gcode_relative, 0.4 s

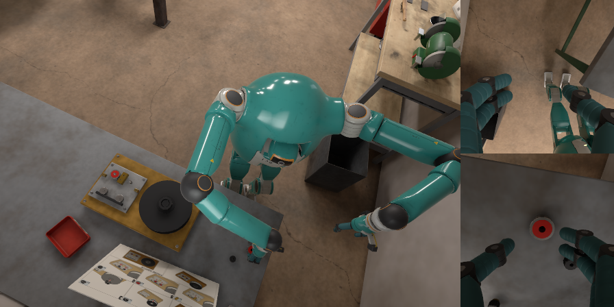R 466 -74 61, -1 0 -100, 98 -18 -1, 55, tips 0 -37 145, 12 35 147, -12 35 147. L 411 243 217, 1 0 -100, -3 -100 0, 62, tips 0 40 146, 12 -39 146, -12 -39 147. Base. Camera 572 -317 1103, -44 12 -89, -3 99 14

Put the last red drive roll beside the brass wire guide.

T1 G91 G1 X0.0 Y0.0 Z0.0 A0.0 B0.0 C0.0 S55.3
T2 G91 G1 X0.0 Y0.0 Z0.0 A0.0 B0.0 C0.0 S62.1
M100 (base) -0.2 0.0 0.0
